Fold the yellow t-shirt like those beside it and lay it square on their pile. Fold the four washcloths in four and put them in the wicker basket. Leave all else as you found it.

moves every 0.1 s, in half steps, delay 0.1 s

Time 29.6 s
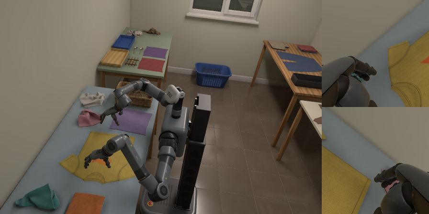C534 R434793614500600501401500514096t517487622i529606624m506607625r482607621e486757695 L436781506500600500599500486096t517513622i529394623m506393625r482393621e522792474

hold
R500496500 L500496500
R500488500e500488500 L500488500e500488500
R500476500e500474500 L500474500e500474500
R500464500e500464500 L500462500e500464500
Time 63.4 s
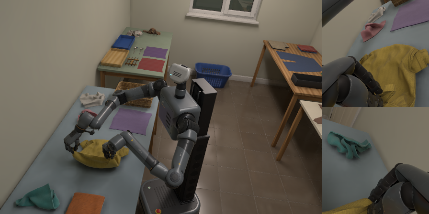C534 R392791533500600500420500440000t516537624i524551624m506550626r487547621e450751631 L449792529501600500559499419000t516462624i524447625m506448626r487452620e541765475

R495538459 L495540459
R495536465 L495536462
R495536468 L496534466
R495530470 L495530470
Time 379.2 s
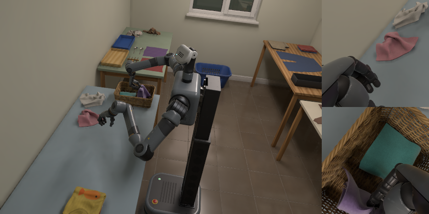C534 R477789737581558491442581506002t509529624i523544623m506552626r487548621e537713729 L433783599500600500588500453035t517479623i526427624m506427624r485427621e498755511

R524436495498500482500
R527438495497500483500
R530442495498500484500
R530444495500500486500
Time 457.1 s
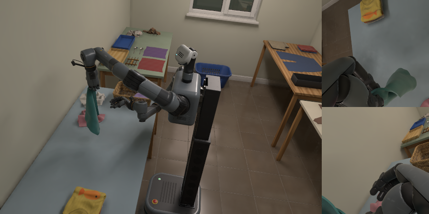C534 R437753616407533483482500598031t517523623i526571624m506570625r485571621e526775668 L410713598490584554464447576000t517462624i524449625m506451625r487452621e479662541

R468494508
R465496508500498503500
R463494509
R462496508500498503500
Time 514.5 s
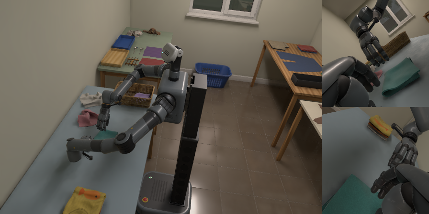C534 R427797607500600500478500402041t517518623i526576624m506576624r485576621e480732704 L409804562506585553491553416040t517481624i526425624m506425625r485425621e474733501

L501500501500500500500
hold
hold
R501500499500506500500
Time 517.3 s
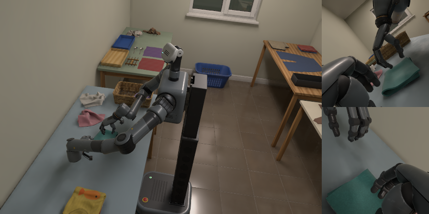C534 R433806601500600500400500497041t517518623i526576624m506576624r485576621e494764685 L409804563506585553491553416040t517481624i526425624m506425625r485425621e474733501

R499512499501526501500
R499512499501522501500
R500512500500520500500
R500510500500518500500
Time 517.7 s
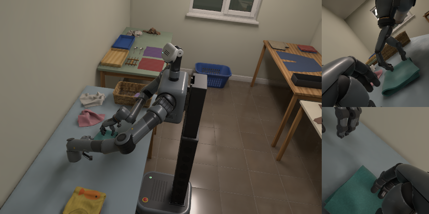C534 R432808601500600500401500516041t517518623i526576624m506576624r485576621e495767680 L409804563506585553491553416040t517481624i526425624m506425625r485425621e474733501

R500508500500516500500
hold
hold
hold
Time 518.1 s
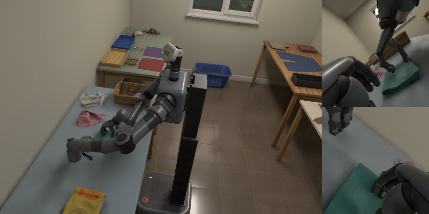C534 R432810601500600500403500525041t517518623i526576624m506576624r485576621e496768678 L409804562506585553491553416040t517481624i526425624m506425625r485425621e474733501

R497510500
R494518500
R494522500501500499500
R496522502e496498499
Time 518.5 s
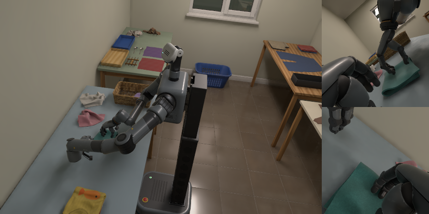C534 R432812601500600500403500524041t517518623i526576624m506576624r485576621e496768677 L409804563506585553491553416040t517481624i526425624m506425625r485425621e474733501

Re496496502
R499504501
Rt500499501
R500502500m500501501
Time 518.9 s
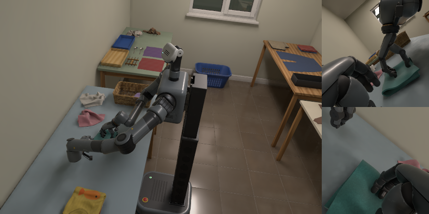C534 R431814601500600500403500524041t517518623i526576624m506575624r485576621e495768677 L409804563506585553491553416040t517481624i526425624m506425625r485425621e474733501

hold
R500506500500502500500
R501510501i500500501
hold
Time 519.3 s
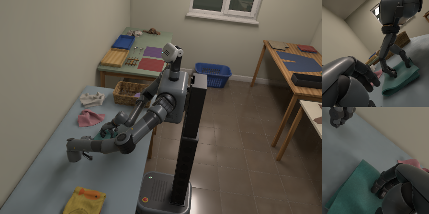C534 R431815601500600500403500525041t516518624i526576625m506575625r485576621e496768677 L409804563506585553491553416040t517481624i526425624m506425625r485425621e474733501

R501508501500500500500
hold
R501508501500500500500t501499499m500502500
hold
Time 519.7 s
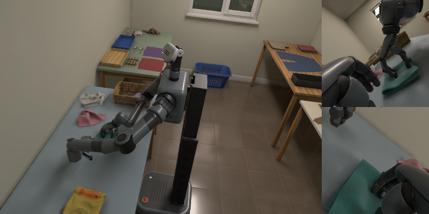C534 R431815601499600500403499525041t516518624i526575625m506575625r485576621e496768677 L409804563506585553491553416040t517481624i526425624m506425625r485425621e474733501

hold
Ri500501499
hold
Rt501499501r500500499
hold
Rm500502501
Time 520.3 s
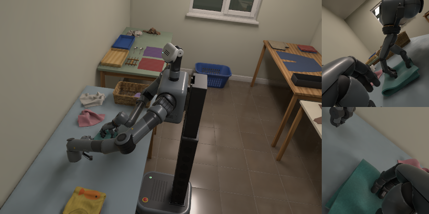C534 R431815601499600500403499525041t517518624i526576624m506576624r485576620e496768677 L409804563506585553491553416040t517481624i526425624m506425625r485425621e474733501

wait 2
Rt500505500i500496500m500496500r500496501
Rm500495500
Rm500495500r500495500
Rt500505500i500496500m500495500r501494500
Rm500495500r500494500
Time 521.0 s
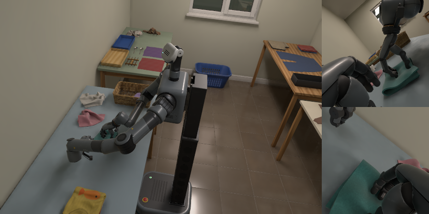C534 R431815601499600500403499525035t516521624i526573624m506572625r485572621e496768677 L409804563506585553491553416040t517481624i526425624m506425625r485425621e474733501

Rt500505500i500496501m500495500r500495500
Rt500506500m500495500r501494500
Rt500506500i500495500m500495500r500494500
Rt501507500i499493500m500494500r501494500
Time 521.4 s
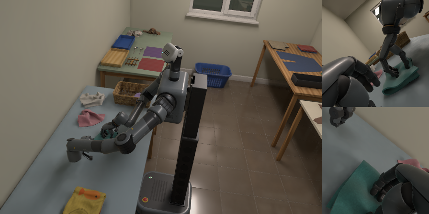C534 R431815601499600500403499525029t516523624i526570625m506567625r486564621e496768677 L409804563506585553491553416040t517481624i526425624m506425625r485425621e474733501

Rt501502499i499492499m500494499r501494500
Ri499492499m500493499r501494500
Ri499492499m500494499r501494499
R503506500i499493500m500494500r501494499
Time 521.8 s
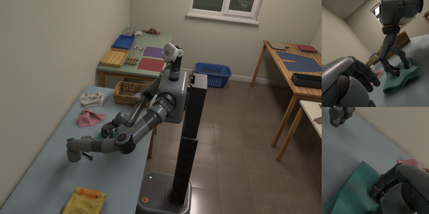C534 R431815601499600500403499525023t516523624i525564625m506562625r487557622e496768677 L409804563506585553491553416040t517481624i526425624m506425625r485425621e474733501

R503506500i499493500m500494500r501494500
Ri499492499m500494500r500495500
Ri499491499m500493499r500495500
Ri499491499m500493499
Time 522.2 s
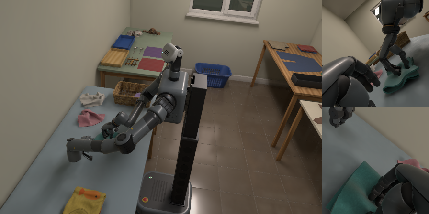C534 R431815601499600500403499525018t517522624i524558626m506557626r487551621e496768677 L409804563506585553491553416040t517481624i526425624m506425625r485425621e474733501

R503508500i499492499m500493499
Rt501510499i499494498m500497499
Rt502522495i499488495m500495497
Rt503532490i499484493m500492496
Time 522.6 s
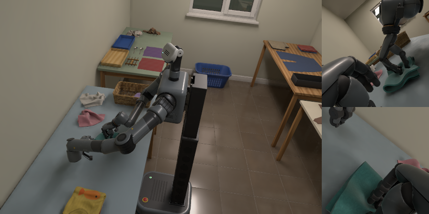C534 R431815601500600500403500525010t517524624i524548624m506551625r487549621e496768677 L409804563506585553491553416040t517481624i526425624m506425625r485425621e474733501

Rt503533488i499487494m500491496
Ri499487493
Rt504531488i499486493m500492496
Rt504531488m500491496
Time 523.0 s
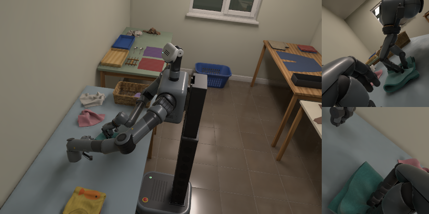C534 R431815601500600500403500525000t516531623i523547624m506549624r487548621e496768677 L409804563506585553491553416040t517481624i526425624m506425625r485425621e474733501

R500506500
hold
Rt504531488m500490496
hold
R500508500
hold
R500506500t504531487
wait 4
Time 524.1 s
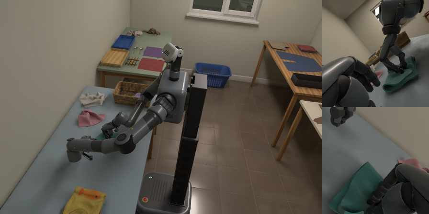C534 R431815601500600500403500525000t516532623i524547624m506548625r487548621e496768677 L409804563506585553491553416040t517481624i526425624m506425625r485425621e474733501

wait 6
R501502501
R501496501
R500488500
R500482500
R500480500
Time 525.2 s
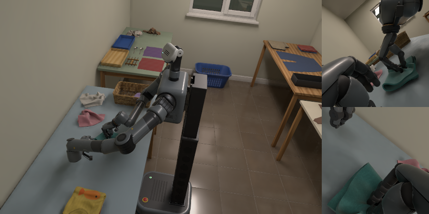C534 R431813601500600500403500525000t516532623i524548624m506548625r487548621e496768677 L409804563506585553491553416040t517481624i526425624m506425625r485425621e474733501

R501480501
R500482500500498500500
R500486500
R500492500
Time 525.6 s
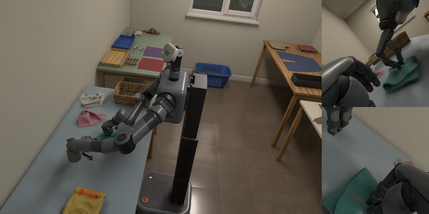C534 R431809601500600500403500524000t516532623i524548624m506547625r487548621e495767677 L409804563506585553491553416040t517481624i526425624m506425625r485425621e474733501

R500496500
hold
hold
hold
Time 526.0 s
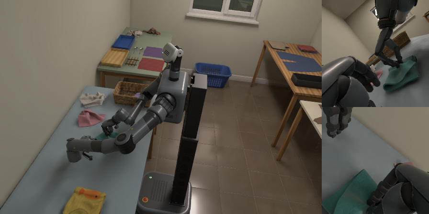C534 R431809601500600500403500524000t516532623i524548624m506547625r487548621e495767677 L409804563506585553491553416040t517481624i526425624m506425625r485425621e474733501

R500508500
R500516500
R501520501
R501522501
R500522500500502500500
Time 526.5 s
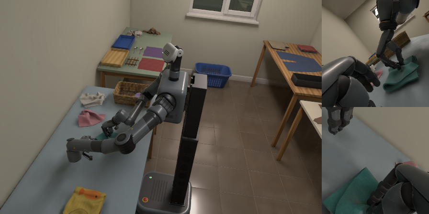C534 R431812601500600500403500524000t516532623i524548624m506547625r487548621e496768677 L409804563506585553491553416040t517481624i526425624m506425625r485425621e474733501

R499518499
R500510500
hold
hold
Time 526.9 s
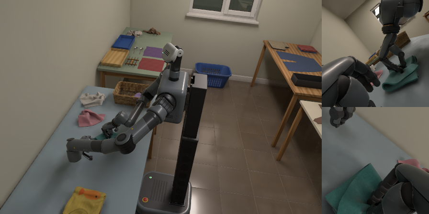C534 R431815601500600500403500525000t516532623i524548624m506547625r487548621e496768677 L409804563506585553491553416040t517481624i526425624m506425625r485425621e474733501

Rt504530488m500492495
Rt502520493i500495497m500501498r499507501
Rt501499499i501513501m500516500r498520502
Rt500484501i502527501m500525501r497529501
Rt500480501i502526500m500521501r498520499
